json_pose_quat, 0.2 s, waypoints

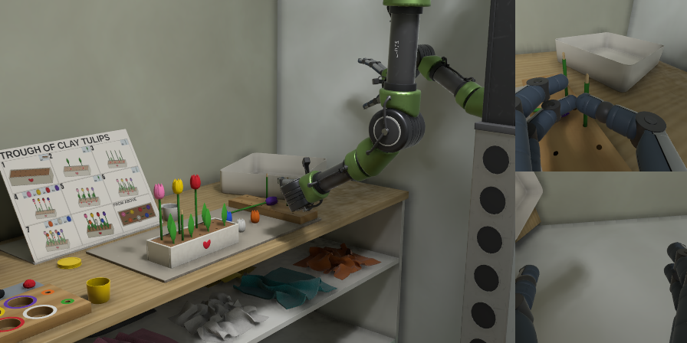R 573 -253 372, 99 -7 -12, 12 0 99, 126, tips 0 -75 146, 12 74 147, -12 74 147. L 520 109 109, 90 -43 -13, -43 -90 0, 5, tips 0 -14 131, 12 -41 147, -12 -31 147. Base. Camera -872 1472 611, 73 -64 -23, -66 -75 0
{"right": {"position": [0.573, -0.253, 0.372], "rotation": [0.486, 0.546, 0.512, 0.451], "gripper": 0.126, "thumb": [0.000, -0.075, 0.146], "index": [0.012, 0.074, 0.147], "middle": [-0.012, 0.074, 0.147]}, "left": {"position": [0.520, 0.109, 0.109], "rotation": [0.147, 0.733, -0.164, 0.644], "gripper": 0.005, "thumb": [0.000, -0.014, 0.131], "index": [0.012, -0.041, 0.147], "middle": [-0.012, -0.031, 0.147]}, "base": [0.000, 0.000, 0.000]}

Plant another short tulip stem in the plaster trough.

{"right": {"position": [0.572, -0.253, 0.372]}, "left": {"position": [0.527, 0.102, 0.107], "rotation": [0.153, 0.732, -0.171, 0.641], "middle": [-0.012, -0.032, 0.147]}}
